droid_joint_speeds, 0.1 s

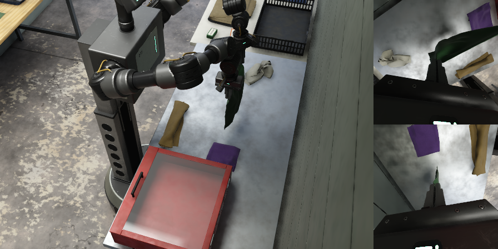R joints 116 2 -107 90 -70 26 88, 510 -2 303, -1 7 -100, -100 -3 0, 2. L joints 128 34 -120 116 -62 18 -46, 504 219 321, 13 -11 -99, -61 -79 0, 2. Torso joints 839. Base. Camera 798 -1168 1545, -25 59 -77, 93 36 -3

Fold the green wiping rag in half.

[0.18, -0.22, -0.26, -0.19, 0.00, 0.27, -0.07, 0.97, -0.08, -0.01, -0.01, 0.03, 0.05, -0.10, 0.01, 1.00, 0.004, 0.000, 0.000, 0.00]
